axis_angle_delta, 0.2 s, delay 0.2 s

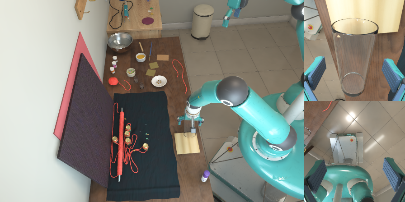R 505 -131 441, 0 0 -100, 0 -100 0, 96. L 425 248 48, 6 -8 -100, 80 60 0, 96. Camera 156 790 1038, 43 -42 -80, -74 -67 -4

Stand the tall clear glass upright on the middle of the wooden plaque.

right position: 0.0 0.0 0.0
left position: 0.1 -0.2 -2.5; rotation: 0.05 0.09 0.99 0.5
